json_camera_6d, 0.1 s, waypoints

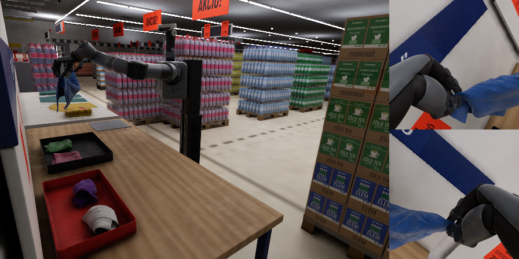R -889 -427 1661, -38 92 -5, -62 -30 -72, 0, tips 18 43 122, 24 57 124, 6 56 124, -13 52 121. L -761 -309 1296, -37 89 26, 93 34 14, 0, tips 17 -42 121, 25 -59 124, 6 -58 124, -13 -54 121. Base. Camera 537, 4 -96 -29
{"right": {"position": [-0.889, -0.427, 1.661], "rotation": [0.683, 0.242, -0.689, -0.624, -0.297, -0.723], "gripper": 0.000, "thumb": [0.018, 0.043, 0.122], "index": [0.024, 0.057, 0.124], "middle": [0.006, 0.056, 0.124], "ring": [-0.013, 0.052, 0.121]}, "left": {"position": [-0.761, -0.309, 1.296], "rotation": [-0.040, -0.293, 0.955, 0.928, 0.342, 0.144], "gripper": 0.000, "thumb": [0.017, -0.042, 0.121], "index": [0.025, -0.059, 0.124], "middle": [0.006, -0.058, 0.124], "ring": [-0.013, -0.054, 0.121]}, "base": [0.000, 0.000, 0.000]}

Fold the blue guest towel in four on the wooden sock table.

{"right": {"position": [-0.886, -0.434, 1.662], "rotation": [0.685, 0.241, -0.688, -0.624, -0.295, -0.724], "gripper": 0.000, "thumb": [0.019, 0.052, 0.118], "index": [0.024, 0.050, 0.122], "middle": [0.006, 0.054, 0.123], "ring": [-0.013, 0.053, 0.121]}, "left": {"position": [-0.757, -0.314, 1.293], "rotation": [-0.043, -0.289, 0.956, 0.925, 0.349, 0.147], "gripper": 0.000, "thumb": [0.019, -0.050, 0.118], "index": [0.024, -0.052, 0.122], "middle": [0.006, -0.056, 0.123], "ring": [-0.013, -0.054, 0.121]}, "base": [0.000, 0.000, 0.000]}
